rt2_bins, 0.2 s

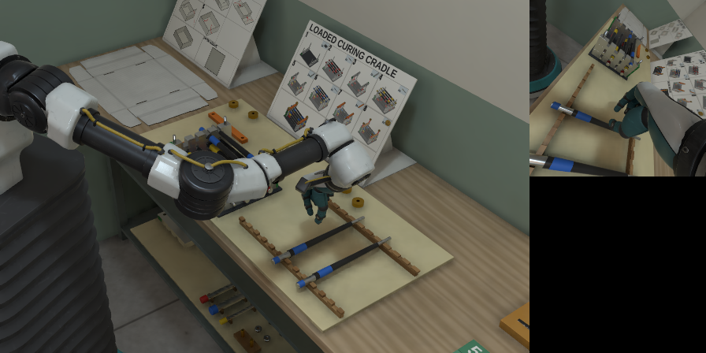R 362 -576 100, 1 0 -100, 53 85 1, 8, tips 15 31 124, 15 63 126, 6 44 74, -10 40 66, -22 39 59. Base. Camera -794 -1117 1138, 70 40 -59, 50 -87 0

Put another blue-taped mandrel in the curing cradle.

0 121 125 111 128 128 143 236 128 128 128 128 128 128 128 128 128 128 128 128 128 128 128 128 128 128
